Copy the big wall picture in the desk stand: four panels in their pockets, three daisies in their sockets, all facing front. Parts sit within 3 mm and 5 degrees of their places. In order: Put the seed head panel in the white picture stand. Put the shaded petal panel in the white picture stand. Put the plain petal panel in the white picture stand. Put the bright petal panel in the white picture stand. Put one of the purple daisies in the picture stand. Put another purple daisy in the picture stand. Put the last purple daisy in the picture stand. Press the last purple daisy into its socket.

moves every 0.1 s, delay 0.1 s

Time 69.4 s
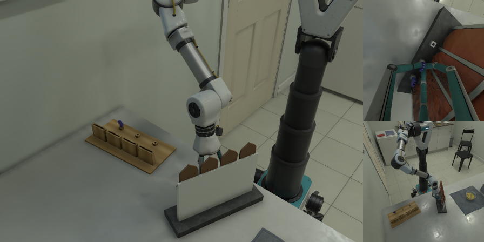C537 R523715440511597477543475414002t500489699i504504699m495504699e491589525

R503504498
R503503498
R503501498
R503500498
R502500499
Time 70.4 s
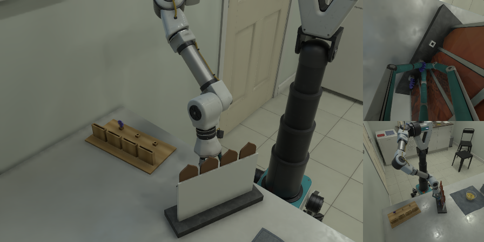C537 R524716439512596476543473414002t500489699i504504699m495504699e492591524

R500498503492499496500t500487501i516508501m484508501
R500496504494500497500t500488501i516508502m484508502
R500492504t500495501i507504501m493504501
R499486505t500499500i502501500m498501500
R497479508500500500500
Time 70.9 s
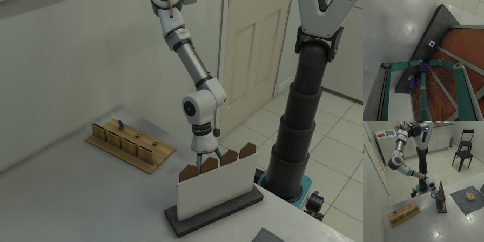C537 R523715439516593468542464417037t500475700i522512700m478513700e490592532

R490473516501502501500
R481471527502505501500e486477530
R470474540502510501500e485478546
R460477550502515500500e486480557
R453484558502519500500e489483566
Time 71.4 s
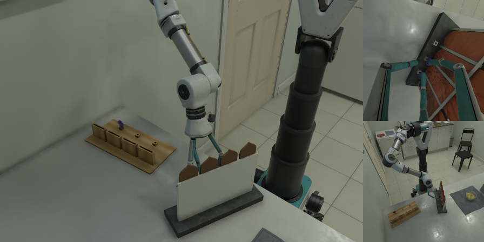C537 R516706448513594468536465414036t500475700i521512699m479512699e485586542

R449487561502520500500e493484567
R448492562502521501500e498488565
R447494561502521501500e501486561
R448497560502521501500e504487557
R449498558502520500500e506489551
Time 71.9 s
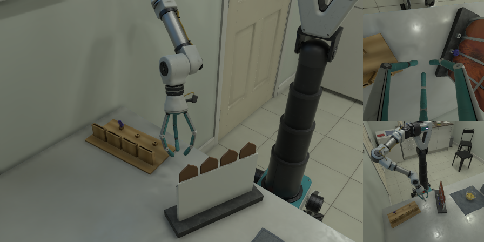C537 R494702473504595468511467406036t500475700i521512699m479512699e482580568

R450500557502520500500e508490548
R449502557502520500500
R447504558502520500500
R446505559502520500500
R445506559502521500500
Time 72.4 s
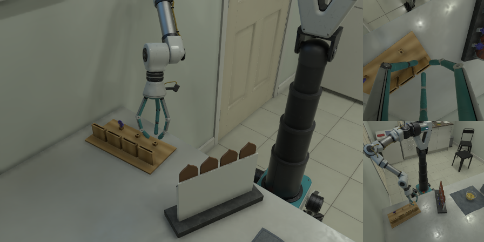C537 R472703496495595470484470406036t500475700i521512699m479512699e486576587

R445505559502521500500
R445505559502521500500
R446506559502521499500
R450506555502519499500
R455505548502516500500
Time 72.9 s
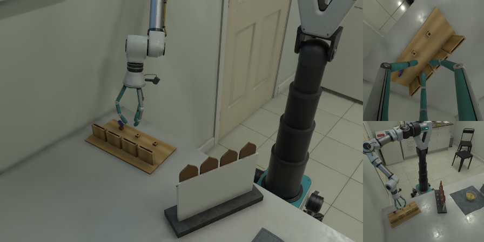C537 R449706520489596475457473414036t500475700i521512699m479512699e489573598

R465504538502512500500
R474503529
R484502519501504500500
hold
R498500504
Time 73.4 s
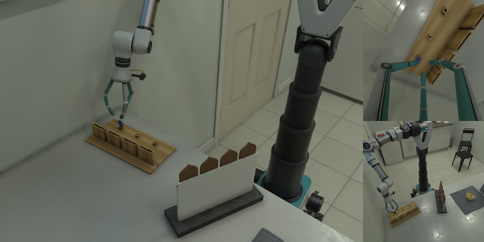C537 R436708534486597478446474420036t500475700i521512699m479512699e490573600

hold
hold
hold
R502498500
hold
R503497500
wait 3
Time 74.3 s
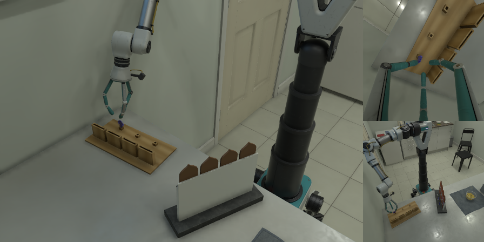C537 R435708535486597479446474420036t500475700i521512699m479512699e490573600

hold
R502512499t500505500i496498500m504498500e495503487
R502525500500500501500e492509479
R502533500t500505500i496498500m504498500
R502530500t500505500i496498500m504497500
R503521501t500505500i496498500m504497500
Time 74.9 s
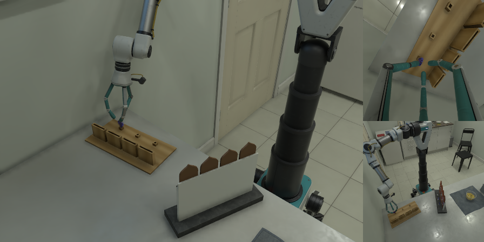C537 R435714534486597479446474420027t500481699i518510699m482510699e489575596

R503511500t500505500i496498500m504498500e499511492
R503505501t500505500i496497500m504498500
Rt500505500i496497500m504498500
Rt500505500i496497500m504498500
Rt500501500i496498500m504497500
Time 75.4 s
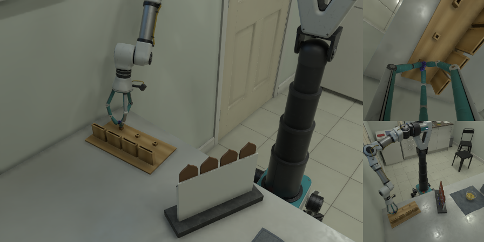C537 R435720535485597479446474420013t500489700i512507699m488507699e488578593

Ri495497500m504497500
Ri495497500m505497500
Ri495496500m505496500
Rt500501499i495496499m505496499
Rt500505498i495496497m504496497
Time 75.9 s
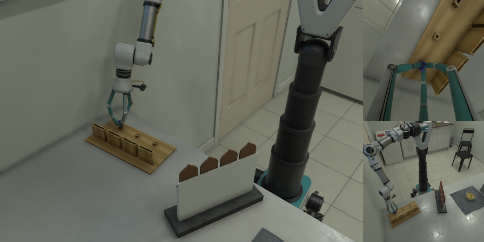C537 R435720535485597479446474420006t500488700i506505700m494505700e488578593

Rt500510497i491494495m509494495
Rt500514496i486492493m514492493
hold
R503493499t500512496
R505484498
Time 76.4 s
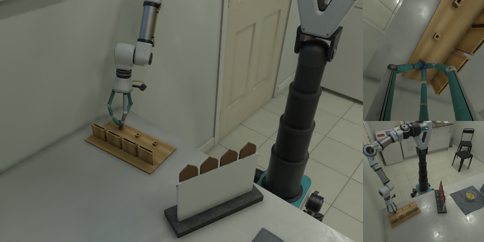C537 R435720535485597479446474420002t500490699i504504699m495504699e488578593

R512476492499499500500
R523473482500496500500
R536473471500492500500
R547473462500487500500
R553472456500484500500
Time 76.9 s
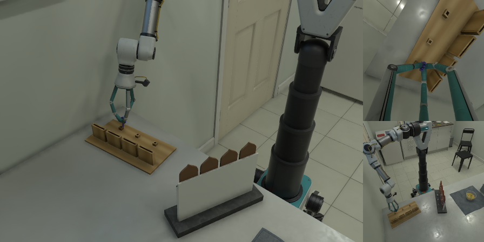C537 R441713530486597478448474418002t500490699i504504699m495504699e489575598

R557472453500482500500
R558473451500482500500
R560475451500481500500
R560478450500481500500e493501483
R561482450500481500500
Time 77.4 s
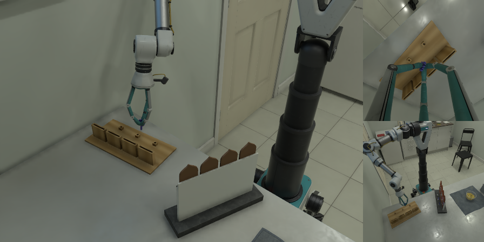C537 R463702511491597476469474409002t500490699i504504699m495504699e489574598

R562488450500481499500
R563495450500481499500
R563500451500482499500
R563505451500482500500e491516455
R564505451499482500500e492515449
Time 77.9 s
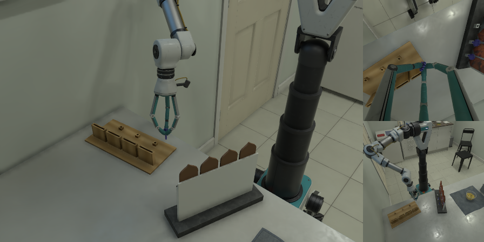C537 R488698491498597474494474404002t500490699i504504699m495504699e485578586

R564506450499481500500
R563504450499481500500
R563503449500481500500
R562504449500481500500
R561505448500482500500e507514434
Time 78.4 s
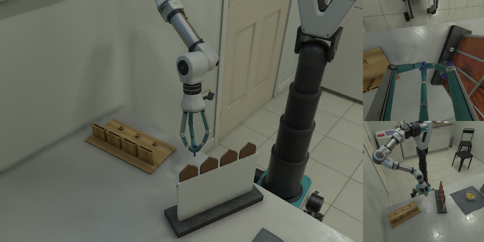C537 R513701471505597474519474405002t500490699i504504699m495504699e483584563

R556509451500483500500
R550512455500485500500
R539516463500488500500
R528517472499492500500
R517515482
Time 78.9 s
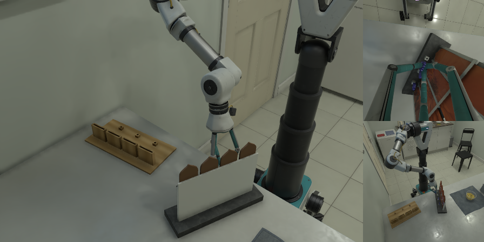C537 R535705451511597477540474412002t500490699i504504699m495504699e487591538

R510511490
hold
hold
hold
hold
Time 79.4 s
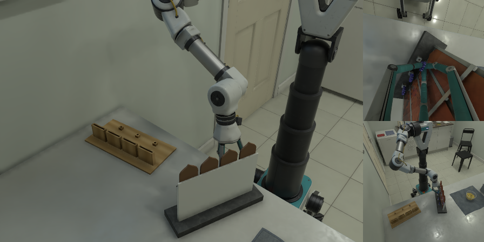C537 R539709446512596476543474414002t500490699i504504699m495504699e490595532

hold
hold
R501500501
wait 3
R499504502501499500500
R497509504
R497511504
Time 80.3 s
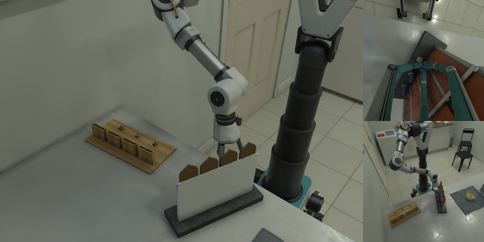C537 R539710446512596476543474414002t500490699i504504699m495504699e490595532

R499509503
R500507501
R502506500
R502506498
R503506497
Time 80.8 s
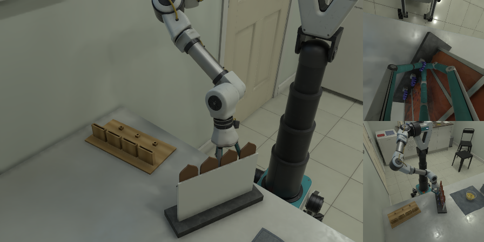C537 R538714447512597477544474414002t500490699i504504699m495504699e491597532

R503505497
R503504498e502501496
R503502498e501499496
R503501497
hold
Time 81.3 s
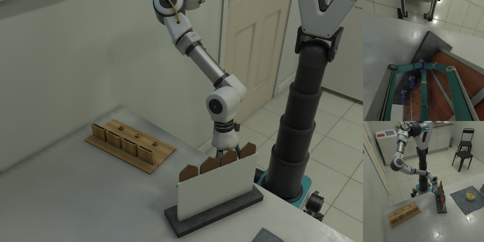C537 R538716447512597477544474414002t500490699i504504699m495504699e492598531

hold
hold
R501501500496500499500t500509497i490492495m510492495
R500501502493500497500t500500499i501498498m499498498
R500500503491500496500t500490500i513505500m488505500
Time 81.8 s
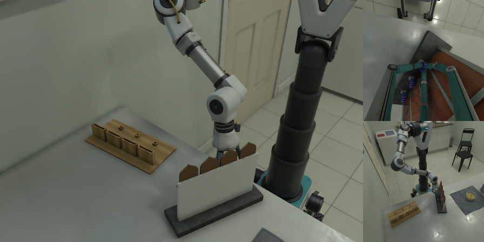C537 R539716446512597477544474414002t500490699i504504699m495504699e492597530

R500499504492500496500t500487501i516508501m484508501
R500496504494500497500t500487501i516508501m484508501
R500492504496500498500t500494500i507504500m493504500
R499486505499500499500t500499500i502501500m498501500
R497479507
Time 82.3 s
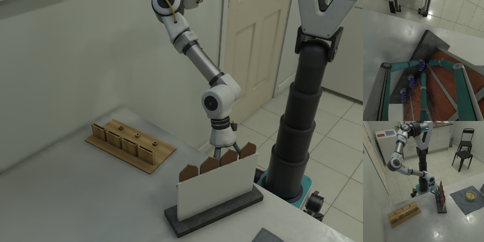C537 R538716447516593468542464417038t500475700i522512699m478512699e490599538

R493471511501500501500
R489466517
R482460522500500500500
R476457526499500499500e485465538
R475458526e486464541
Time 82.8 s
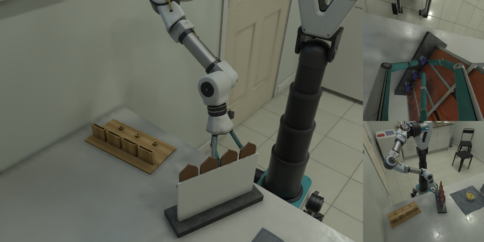C537 R535705451516593468542464417037t500476700i522512700m478512700e486592545

R478461525e490469538
R484468520e493475532
R489475515500500500500e496482524
R494484509e498489515
R498490505e499493509
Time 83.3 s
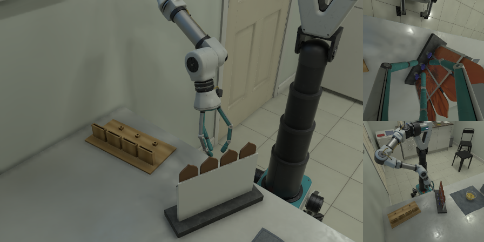C537 R526690461517593466542462417037t500476700i522512700m478512700e482581559

hold
R501497501
hold
hold
R508506494t500505500i495497500m504498500
R515513487
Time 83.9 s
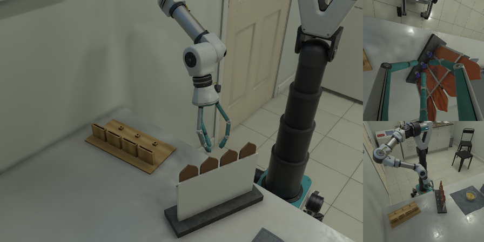C537 R525688462517593467542463417037t500476700i522512700m478512700e482579561

R523522480t500505500i495497500m504498500
R527527476t500503499i496498499m504498499
R526530477t500508498i491495497m509495497
R523530479t500500501i501500500m501499500
R517527484t500498501i503502501
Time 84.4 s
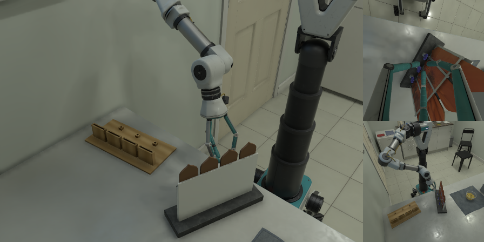C537 R532696455517593467542463417019t500484699i513508698m486508698e484587551

R512521488e506514484
R508513493
R505507496
R503503499
hold
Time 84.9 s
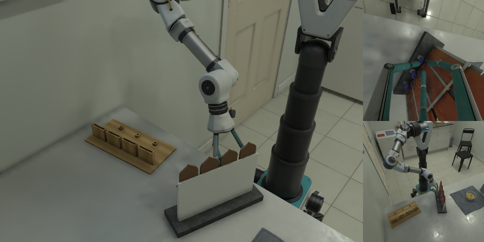C537 R537705450517593467542463417024t500482700i516509699m485509699e487593544

hold
R501499500
hold
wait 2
R503507496t500501500
R504516493i499499500m501500500
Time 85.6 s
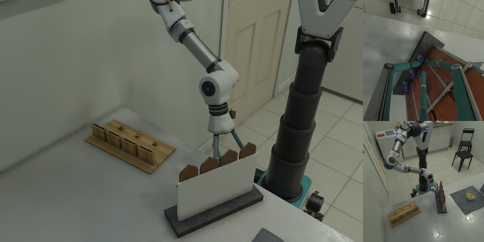C537 R537705449517593467542463417024t500482700i516509699m485509699e487593543

R505522493
R504522494
R503518498
R502514499
R501510500
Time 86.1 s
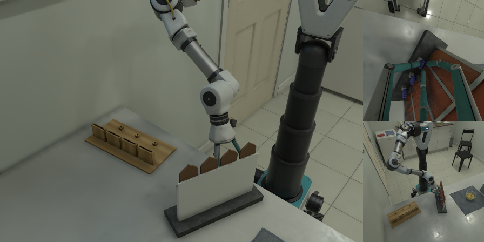C537 R538713447517593467542463417022t500483700i515509699m485509699e489598540

R502506500
hold
hold
hold
Rt500503500i498499500m502499500
Rt500505500i496498500m503498500
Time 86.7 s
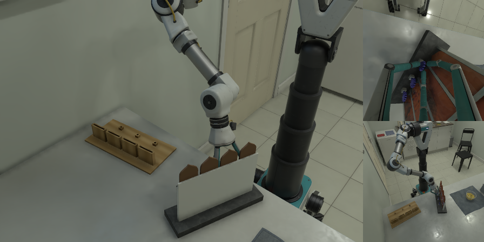C537 R538716447517593467542463417021t500483700i515508699m485509699e490600540

R501499501500501500500t500505500i496498500m503498500
Rt500505500i496498500m503498500
Rt500505500i496498500m503498500
R501499500t500501500i496497500m504498500
R502499499503500502500i496497500m504497500
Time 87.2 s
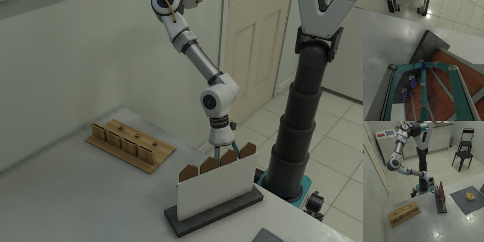C537 R538716447517593466541463417011t500489700i510506700m489507700e490600540

R503500498506500503500i495496500m504497500
R504500496508500504500i495496500m504497500
R504501496509500505500i495496500m505497500
R504500496i499498499m505496499
R503499497t500506498i494496497m505496497e503494485
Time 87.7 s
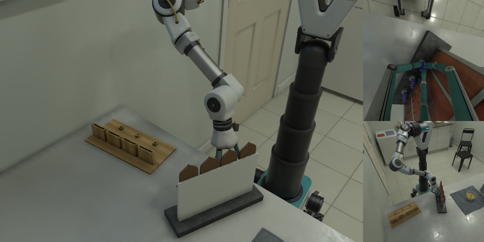C537 R538716447513596474543471414004t500487700i505504701m494504700e491599534

R502499498t500511496i489493494m510494495e501495492
Rt500514495i485491492m513492493e500497496
hold
Rt500512496
hold
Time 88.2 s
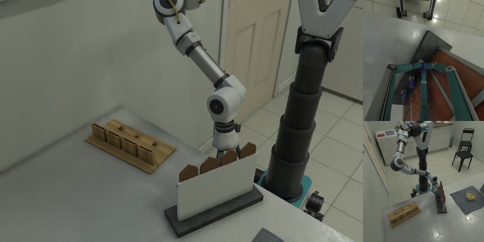C537 R539717446511596476543474414002t500489699i504503699m495504699e492598530

hold
hold
hold
R502498499
hold
hold
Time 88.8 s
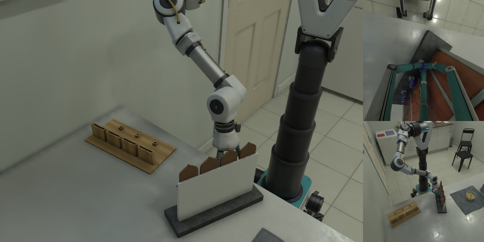C537 R539716446511596476543474414002t500489699i504503699m495504699e492598530

R501499500497500498500t500510497i489492495m510493495
R501499501493500497500t500501499i500499498m500499498
R500499503492500496500t500491500i513506500m488506500
R500498504492500496500t500488500i517509500m484508500
R500496504494500497500t500488500i517509501m484508501
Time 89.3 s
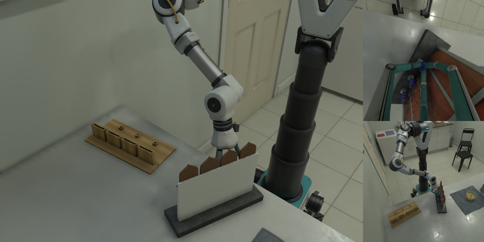C537 R539716446514594471542467415015t500483699i511506699m489507699e491599534

R499493504t500494500i507504500m493504500
R499486505t500499500i503502500
R497479507500500500500i500501500m501500500
R493471511i499500500
R488465517
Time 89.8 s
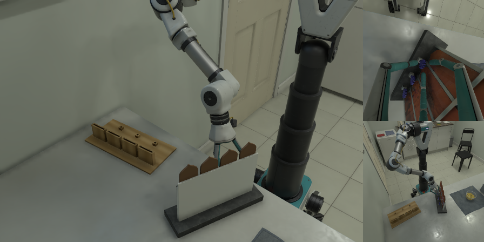C537 R538712448516593467541463417037t500475699i522513699m479512699e489598540

R481460522
R476457527
R475458527e487464538
R478461525e490467536
R484468520500499499500e493473530
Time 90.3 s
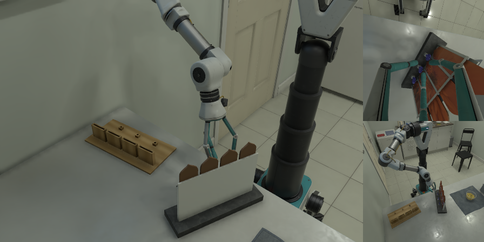C537 R529696457516593467541463417036t500476699i521512699m479512699e484586552

R489475515e496481524
R494483509e498488515
R497490505e499493509
Re499495504
R501498501
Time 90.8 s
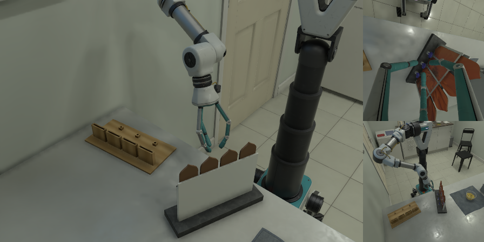C537 R525688462517593467542462417036t500476699i521512699m479512699e482579561

hold
hold
hold
hold
hold
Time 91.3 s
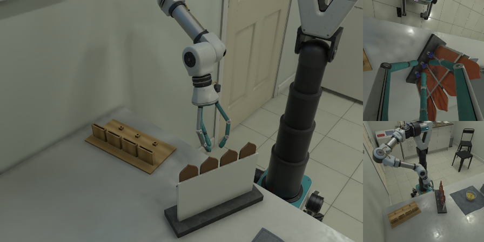C537 R525688462517593467542463417036t500476699i521512699m479512699e482578561

hold
hold
hold
hold
hold
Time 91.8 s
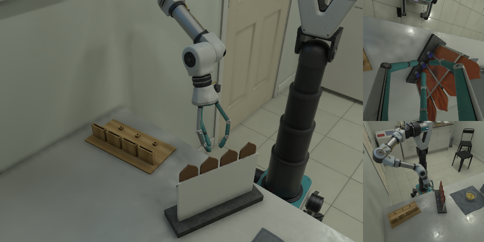C537 R525688462517593467542463417036t500476699i521512699m479512699e482578561

done
